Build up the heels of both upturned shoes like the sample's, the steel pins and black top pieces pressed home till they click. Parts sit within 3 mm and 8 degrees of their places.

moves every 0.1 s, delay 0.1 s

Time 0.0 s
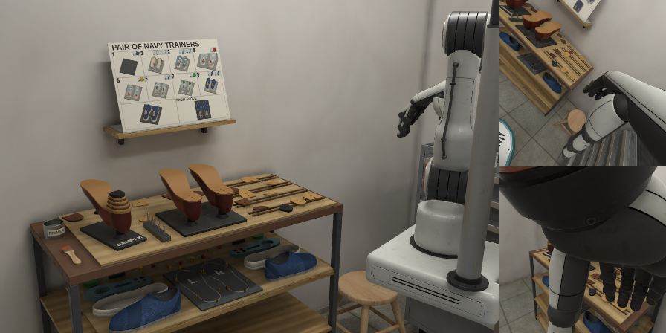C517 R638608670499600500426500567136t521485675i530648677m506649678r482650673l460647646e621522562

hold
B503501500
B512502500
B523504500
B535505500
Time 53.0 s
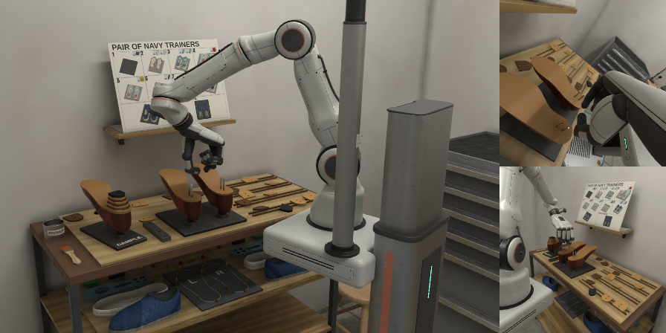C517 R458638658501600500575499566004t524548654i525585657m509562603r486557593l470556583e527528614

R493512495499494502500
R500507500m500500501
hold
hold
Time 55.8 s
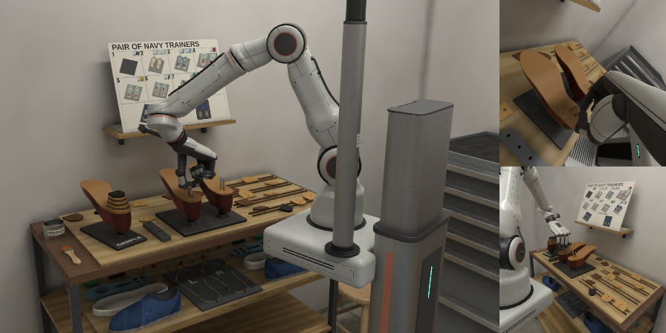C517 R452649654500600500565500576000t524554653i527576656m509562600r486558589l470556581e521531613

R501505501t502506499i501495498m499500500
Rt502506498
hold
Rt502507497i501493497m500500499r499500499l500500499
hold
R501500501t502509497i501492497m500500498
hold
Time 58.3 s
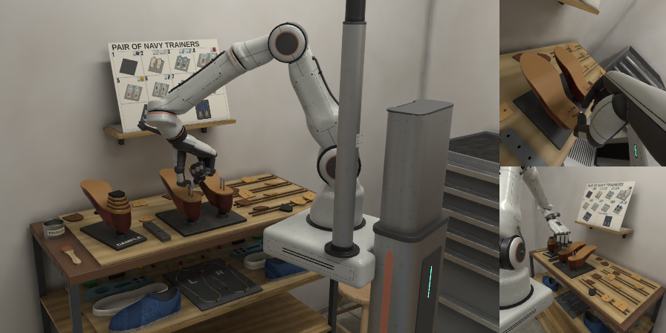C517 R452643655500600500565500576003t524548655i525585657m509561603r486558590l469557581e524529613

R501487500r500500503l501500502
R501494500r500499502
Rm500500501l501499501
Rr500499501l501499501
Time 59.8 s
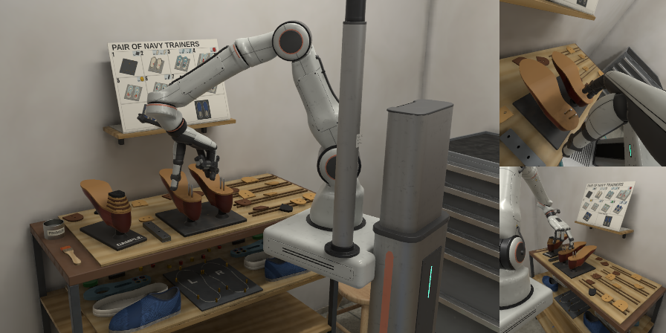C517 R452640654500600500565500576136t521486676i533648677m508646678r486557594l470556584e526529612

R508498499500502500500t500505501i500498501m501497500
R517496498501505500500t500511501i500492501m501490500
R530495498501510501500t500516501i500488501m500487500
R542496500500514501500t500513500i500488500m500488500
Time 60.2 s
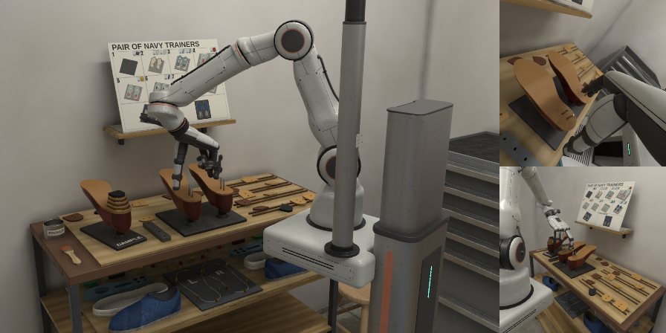C517 R457639654500600501569499572128t521493676i533642678m509642678r486557594l470556584e530527612

R549499507500519500500t500512500i500490499m500488500
R552503513501523500500t500513500i500489500m500488500
R550507520501524500500t500516500i501488500m500488500
R549510525501524499500t500514500i500487500m500488500
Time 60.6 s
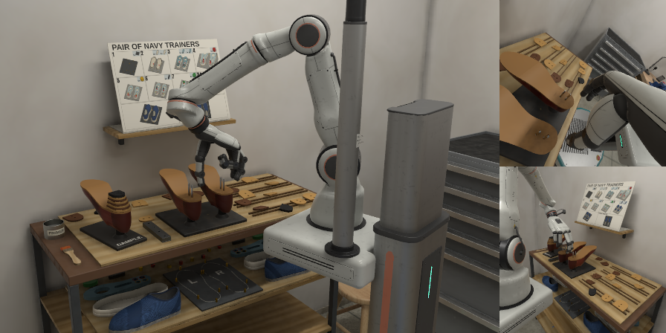C517 R478640658498600502588501548096t521510676i533628678m509626678r486557594l470556584e540524613

R546511529501524499500t500511500i500488500m500488500
R544512531501525499500t500509500i500488500m500488500
R543513533501525499500t500507500i500488500m500489500
R542514534502525499500t501507499i500495499m500496499r500500499l500500499
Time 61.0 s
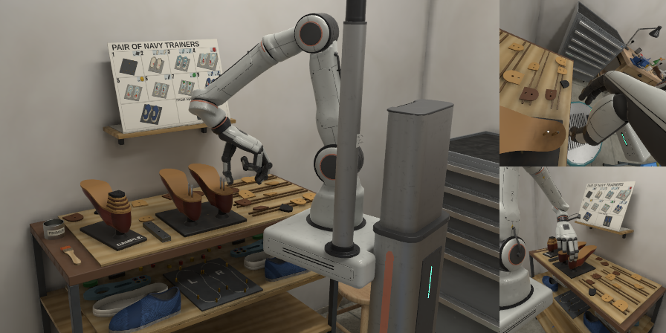C517 R497645670499600503599501513066t521524676i534612678m509611678r486557594l470556584e541524618

R542513535502525499500t500498500i500499500m500499500r500501500l500500501
R541513535502524498500t500498500i500499500m500499500r500501500
R540513536502524498500t501514498i499491499m500491499r500500498l500500499
R539513536502523499500t500501500i500498500m500499500r500499500l501500500
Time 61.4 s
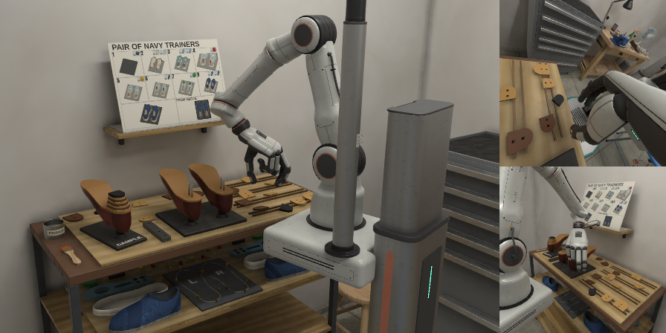C517 R515651686501600505597500476061t521525676i533608678m509607678r486558594l470556585e540527628

R540513537502522499500t500508500i500497500m500497500r500500499l500500499
R539513537502522499500t499493501i501503501m500503501r500500501l500500501
R538513537501521499500
R538513537501520498500
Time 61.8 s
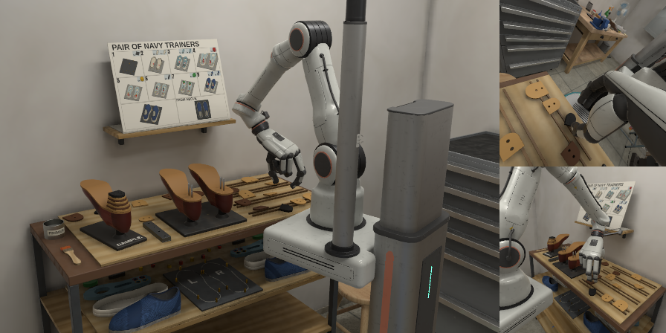C517 R532657702504600506583500444052t521531676i534604678m509604678r486557593l469556584e541532643

R538514537502519498500
R538514536502518499500
R535515533502515499500
R531515529502513499500
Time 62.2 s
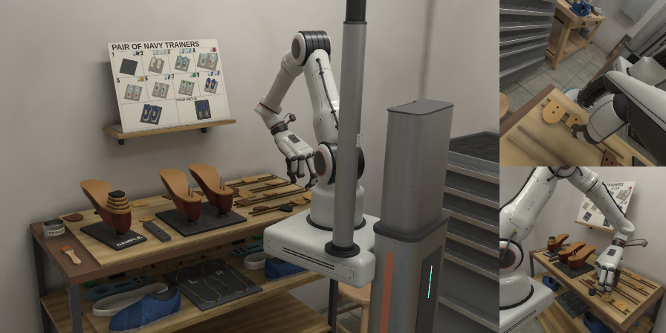C517 R549663718507600504563499423057t521527676i534605678m509605678r486557593l469556585e545541660

R520514518501508499500
R510512509
R503507502
hold
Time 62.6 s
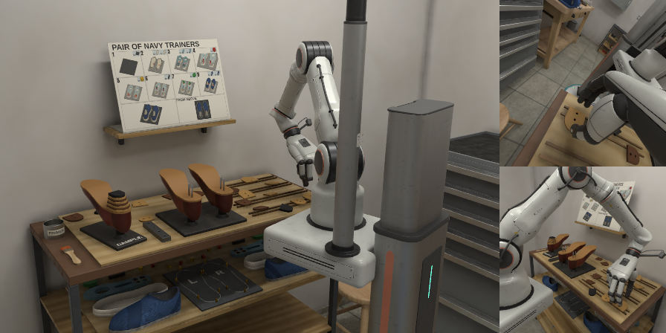C517 R556669725508600504555499417057t521527676i534605678m509605678r486557593l469556585e547546666

R500499499501500500500
hold
R500499499
hold
R499499498
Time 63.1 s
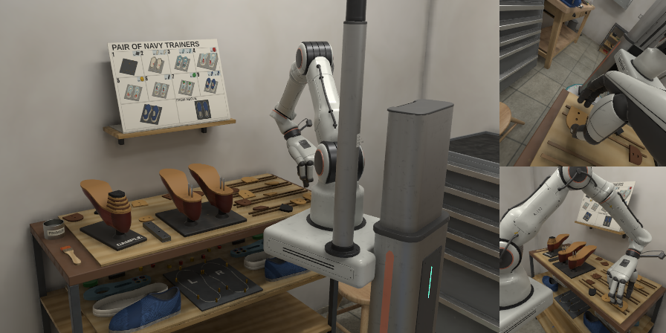C517 R556669725508600505555499417057t521527676i534605678m509605678r486557593l469556585e547545666

R498499498
hold
hold
hold
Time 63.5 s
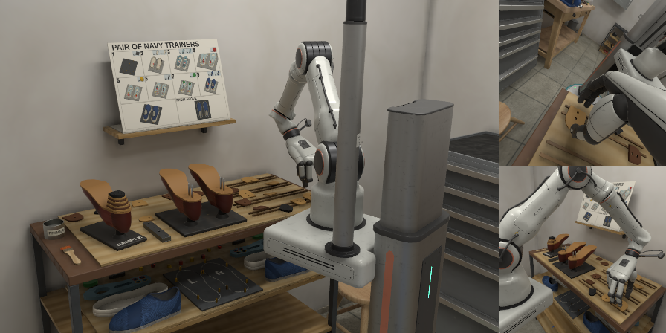C517 R556669725508600505555499417057t521527676i534605678m509605678r486557593l469556585e547545666

R501502499500500502500
R501505499499500504500
R501509499497499507500
R501511500496499509500
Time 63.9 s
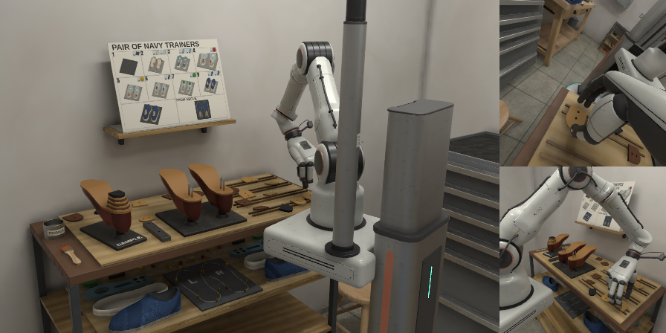C517 R556671725504600503555501417057t521527676i534605678m509605678r486557593l469556585e547546666

R501510500498499506500
R500508499t500503500i500497500m500497500
R499505498500500500500t500505500i500495500m500495500
R500502499t500505500i500495500
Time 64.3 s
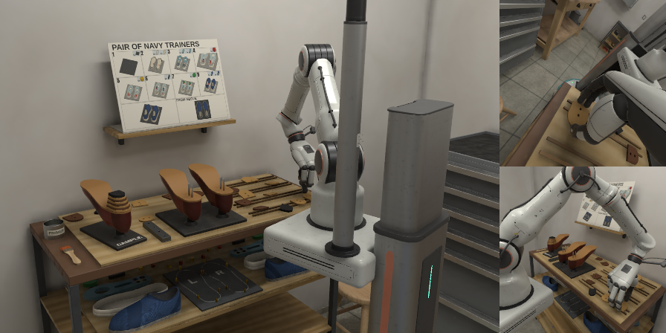C517 R555676725497600500556502417054t521528676i534604678m509604678r486557593l469556585e549548669

Rt500505500i499500500m500501500
Ri500501500m500501500
Rt500505500
Rt500505500
Rt500506500
hold
Rt500507500
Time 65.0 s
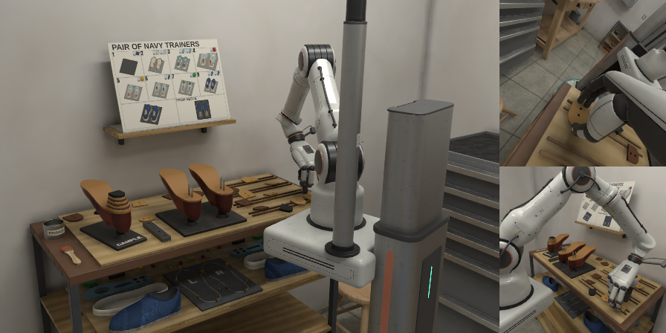C517 R555675725497600500556502417053t521531677i534605678m509604678r486557593l469556585e549548669

R501500498
Rt501506500
R500499499t501506500
R500498499t501503499i499498500m500499500
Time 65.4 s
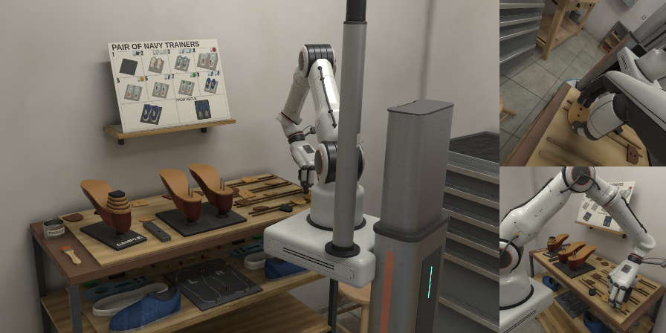C517 R556675725497600500556502417047t521536677i534604678m509604678r486557593l469556585e549548669

R500497499t501507498i499495499m500496499r500500498l501500498
R500496499t501511497i499492499m500493498r500500496l501501496
R500495499t501512497r500500496
R500495499r500500496l501501496
